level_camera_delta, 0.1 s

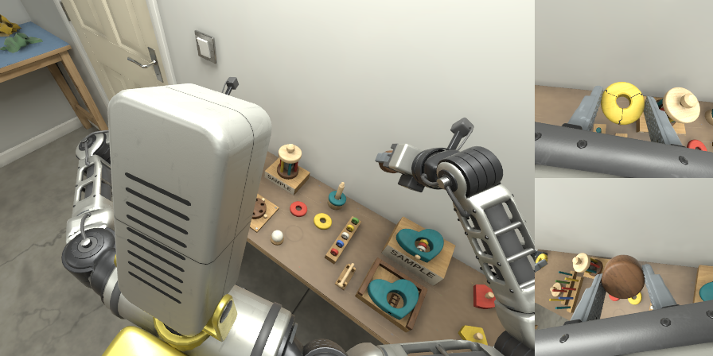R 289 430 412, -5 68 73, 93 29 -21, 48. L -31 538 674, 54 64 55, 71 1 -70, 54. Base. Camera 736, 2 77 64, 100 -3 0

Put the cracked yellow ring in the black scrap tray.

R500500500500500500482 L462516536500492500494
